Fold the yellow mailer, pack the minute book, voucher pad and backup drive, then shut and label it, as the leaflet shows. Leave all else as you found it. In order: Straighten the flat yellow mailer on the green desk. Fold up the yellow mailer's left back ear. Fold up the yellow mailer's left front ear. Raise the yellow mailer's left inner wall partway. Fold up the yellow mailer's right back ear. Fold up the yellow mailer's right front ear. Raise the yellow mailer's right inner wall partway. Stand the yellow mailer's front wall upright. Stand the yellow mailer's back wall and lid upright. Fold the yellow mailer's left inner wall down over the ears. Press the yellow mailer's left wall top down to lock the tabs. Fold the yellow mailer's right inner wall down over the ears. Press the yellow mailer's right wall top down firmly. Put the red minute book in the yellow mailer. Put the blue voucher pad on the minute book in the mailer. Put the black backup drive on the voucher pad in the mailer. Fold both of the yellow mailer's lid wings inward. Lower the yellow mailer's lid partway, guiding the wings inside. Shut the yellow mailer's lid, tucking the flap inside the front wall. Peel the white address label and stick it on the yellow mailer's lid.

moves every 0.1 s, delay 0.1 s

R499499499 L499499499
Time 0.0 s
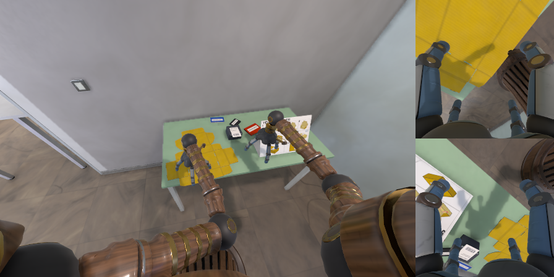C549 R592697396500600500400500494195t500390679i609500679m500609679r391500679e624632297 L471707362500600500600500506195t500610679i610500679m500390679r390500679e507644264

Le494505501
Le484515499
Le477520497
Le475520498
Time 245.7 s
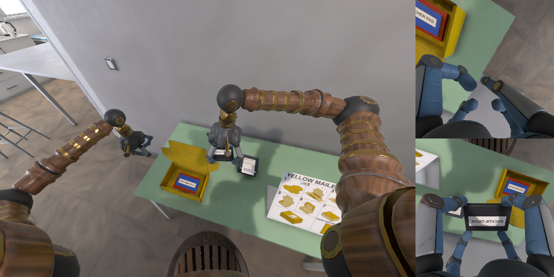C549 R511627337501600500433500574108t500435679i563499678m499562678r438501678e614569336 L398669366508600502443506418014t500499678i534500632m500466632r466500632e342611275

R450506488499507501500e450503523
R451511491499507501500e448506519
R453517493500507501500e451510516 Le501503504
R457523494500507501500e456514511
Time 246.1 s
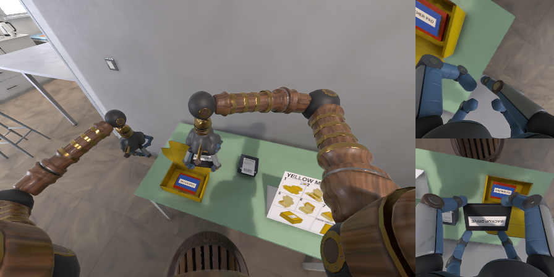C549 R489631331501600500442501581108t500435679i563499678m499562678r438501678e591571347 L399671366508600501443505418014t500499678i534500632m500466632r466500632e342612274

R465533495500505501500e465520507
R472539496501504501500
R479547496501503501500
R483549497500503501500
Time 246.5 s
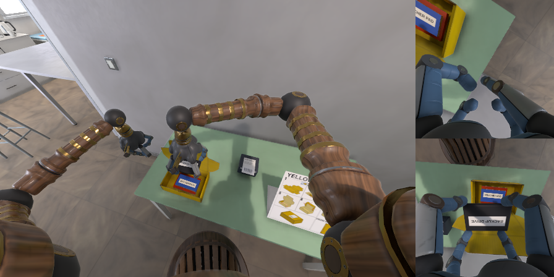C549 R473643330501600500449501586108t500435679i563499678m499562678r438501678e574576350 L399670366508600501443506418014t500499678i534500632m500466632r466500632e342612275

R485551497500502501500e486528497
R485550497501502502500e487526496
R485548498501502501500e486528495
R487544498500502501500e486527494
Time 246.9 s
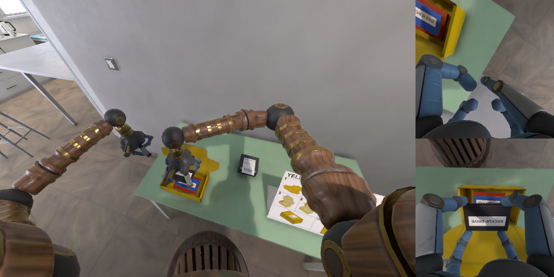C549 R465665328501600500452501588108t500435679i563499678m499562678r438501678e566589349 L399670366508600502443506418014t500499678i534500632m500466632r466500632e342612275

R491533499e490520495
R494521499501501501500e494514496
R498510499e497506498
hold
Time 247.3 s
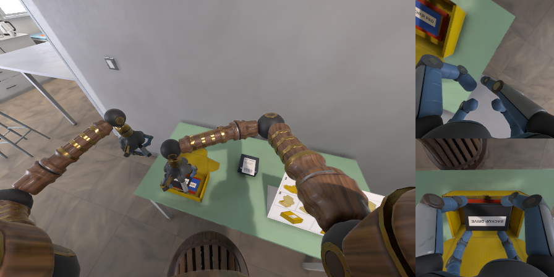C549 R460681328501600500455501589108t500435679i563499678m499562678r438501678e561598347 L399670366508600501443506418014t500499678i534500632m500466632r466500632e343611275

hold
hold
R503502504
R504505509
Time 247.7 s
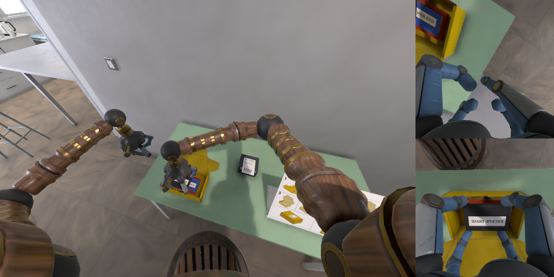C549 R460682328500600500455500589108t500435679i563499678m499562678r438501678e561598347 L399670366508600501443506418014t500499678i534500632m500466632r466500632e342612275

R506509515
R508512519
R508517518
R505522512e503508497
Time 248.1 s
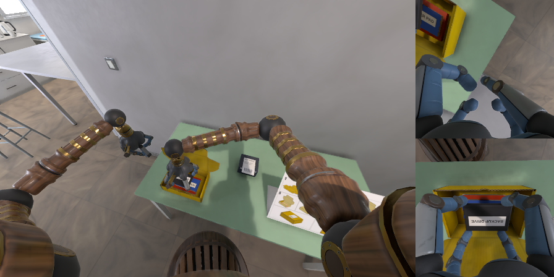C549 R462686334500600500455500589108t500435679i563499678m499562678r438501678e564600347 L399670366508600502443506418014t500499678i534500632m500466632r466500632e343612275

R503527505e499512496
R502529500e497514495
R501524499e497512496
R501516499e498508497
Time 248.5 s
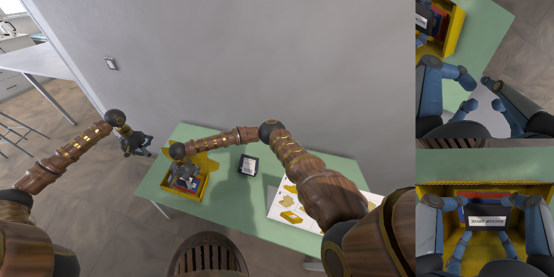C549 R463698338501600500455501589108t500435679i563499678m499562678r438501678e564604345 L399670366508600501443506418014t500499678i534500632m500466632r466500632e342612275

R501510499e498506498
R501505499
R501501499
hold
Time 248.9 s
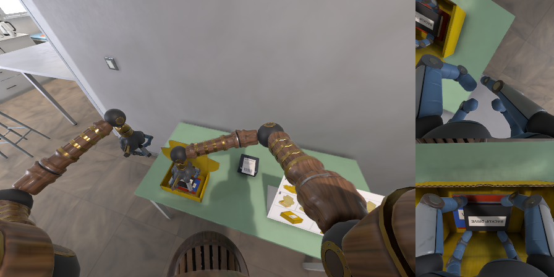C549 R463703338500600500455500589108t500435679i563499678m499562678r438501678e564607344 L399670366508600501443506418014t500499678i534500632m500466632r466500632e342612275

hold
Rt500504499i493504499m504494499r506496499
Rt500499500i499500500m500499500r501500500
Ri501500500m500501500r499500500
Rt500499500i502501500m501502500r498499500
Rt500498500i502501500m501502500r498499500
R501500499t500497500i503501500m501503500r497499500
Rt500495500i506501500m502507500r493499500
hold
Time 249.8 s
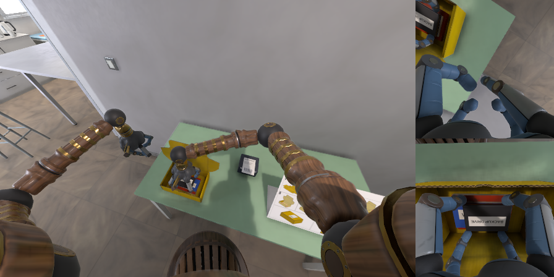C549 R463703338500600500455500589114t500432679i566498678m498565678r435501678e564607344 L399670366508600501443506418014t500499678i534500632m500466632r466500632e342612275

Rt500499500
Ri501501500m500501500
hold
hold
R501495499 L502498502500499498500
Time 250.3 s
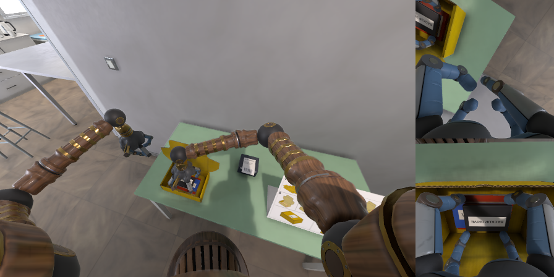C549 R463703338500600500455500589122t500429679i570500678m500571678r429500678e564607344 L399670366508600501443506418014t500499678i534500632m500466632r466500632e342612275

R501489499 L502497505499498494500
R501478499 L502496509498496490500
R500468497e501484506 L502495513498495487500
R499459491e500480507 L502494516498494484500
